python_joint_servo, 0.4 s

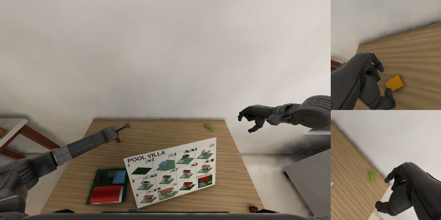R joints 9 107 -22 126 80 -35 26, 369 -370 311, 0 0 -100, 97 26 0, 32, tips 15 15 125, 15 79 126, 6 44 75, -10 40 66, -22 39 59. L joints 35 51 -67 95 15 -68 92, 455 332 41, 0 0 -100, -82 -57 0, 26, tips 16 -19 106, 17 -75 107, 6 -43 74, -10 -40 66, -22 -39 60. Torso joints 377. Base. Head 0 47. Camera 71 -1 729, 68 0 -73, 0 -100 0
right.servo_j([0.153, 1.862, -0.385, 2.198, 1.402, -0.608, 0.448])
right.gripper.move(0.032)
right.move_thumb(0.015, 0.015, 0.125)
right.move_index(0.015, 0.079, 0.126)
right.move_middle(0.006, 0.044, 0.075)
right.move_ring(-0.010, 0.040, 0.066)
right.move_little(-0.022, 0.039, 0.059)
left.servo_j([0.607, 0.894, -1.168, 1.664, 0.268, -1.181, 1.602])
left.gripper.move(0.026)
left.move_thumb(0.016, -0.019, 0.106)
left.move_index(0.017, -0.075, 0.107)
left.move_middle(0.006, -0.043, 0.074)
left.move_ring(-0.010, -0.040, 0.066)
left.move_little(-0.022, -0.039, 0.060)
torso.move(0.377)
base.move(0.000, 0.000, 0.000)
head.move(0.000, 0.820)

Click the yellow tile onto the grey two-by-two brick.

right.move_middle(0.006, 0.044, 0.074)
right.move_ring(-0.010, 0.041, 0.066)
right.move_little(-0.021, 0.039, 0.058)
left.servo_j([0.597, 0.892, -1.169, 1.659, 0.255, -1.173, 1.610])
left.move_thumb(0.016, -0.018, 0.106)
left.move_index(0.016, -0.075, 0.107)
left.move_middle(0.006, -0.043, 0.075)
left.move_ring(-0.010, -0.041, 0.066)
left.move_little(-0.021, -0.039, 0.060)
